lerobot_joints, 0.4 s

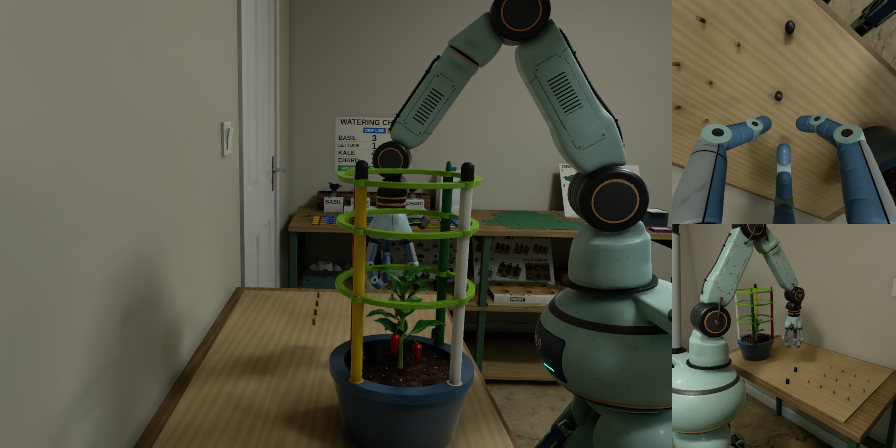R joints 9 16 123 2 33 -104, 373 -62 922, 0 0 -100, -6 100 0, 34, tips 0 -25 146, 21 12 146, -22 12 146. Torso joints 272. Base. Camera 458 1079 1257, 2 -98 -19, -100 -3 2
{"j1.pos": 8.9, "j2.pos": 15.8, "j3.pos": 123.4, "j4.pos": 2.1, "j5.pos": 32.9, "j6.pos": -104.0, "grip.pos": 24, "thumb_x.pos": 0.0, "thumb_y.pos": -24.9, "thumb_z.pos": 146.4, "index_x.pos": 21.4, "index_y.pos": 12.1, "index_z.pos": 146.3, "middle_x.pos": -21.5, "middle_y.pos": 12.4, "middle_z.pos": 146.4, "t1.pos": 271.5, "forward.pos": 0.0, "left.pos": 0.0, "turn_left.pos": 0.0}

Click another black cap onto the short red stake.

{"j1.pos": 10.3, "j2.pos": 27.5, "j3.pos": 123.6, "j4.pos": 4.3, "j5.pos": 20.6, "j6.pos": -107.6, "grip.pos": 24, "thumb_x.pos": 0.0, "thumb_y.pos": -25.7, "thumb_z.pos": 146.4, "index_x.pos": 21.4, "index_y.pos": 12.2, "index_z.pos": 146.2, "middle_x.pos": -21.4, "middle_y.pos": 12.4, "middle_z.pos": 146.4, "t1.pos": 271.5, "forward.pos": -0.1, "left.pos": -0.1, "turn_left.pos": 0.0}
